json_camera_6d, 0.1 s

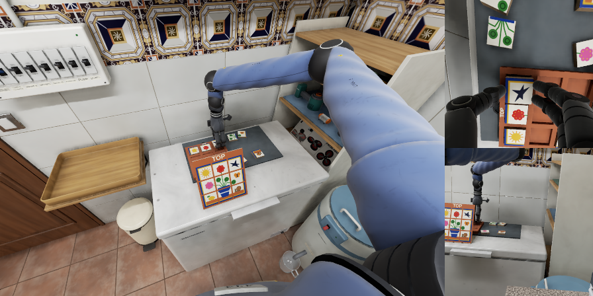R -30 -42 1017, 0 70 71, 34 67 -66, 51, tips 0 -37 177, 15 36 178, -15 36 178. Base. Camera 763, 0 -70 -72
{"arm": {"position": [-0.030, -0.042, 1.017], "rotation": [0.939, -0.247, 0.239, 0.344, 0.670, -0.658], "gripper": 0.051, "thumb": [0.000, -0.037, 0.177], "index": [0.015, 0.036, 0.178], "middle": [-0.015, 0.036, 0.178]}, "base": [0.000, 0.000, 0.000]}

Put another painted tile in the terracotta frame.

{"arm": {"position": [-0.031, -0.039, 1.021], "rotation": [0.938, -0.247, 0.242, 0.346, 0.671, -0.656], "gripper": 0.036, "thumb": [0.000, -0.030, 0.175], "index": [0.015, 0.031, 0.177], "middle": [-0.015, 0.030, 0.177]}, "base": [0.000, 0.000, 0.000]}
